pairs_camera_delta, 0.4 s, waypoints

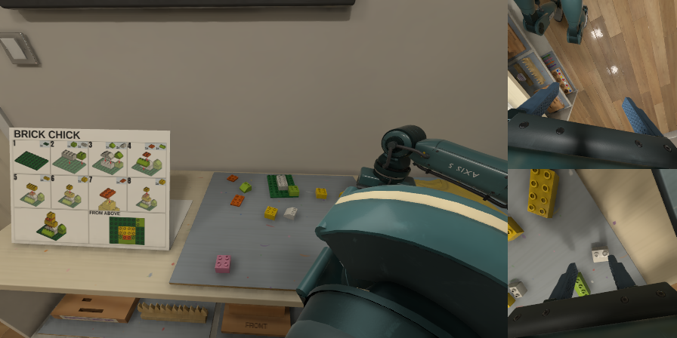R 312 118 529, -1 85 53, 90 24 -37, 54. L -392 225 -40, 0 85 53, -66 40 -64, 110. Base. Head -49 32. Camera 445, 0 -85 -53

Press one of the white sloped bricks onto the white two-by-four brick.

R: position x=+9 y=+18 z=+3 rotation rx=-0.1 ry=+0.0 rz=-0.1 grip=+1 | L: position x=+0 y=+0 z=+0 | base forward=+0 left=+0 turn_left=+0.0
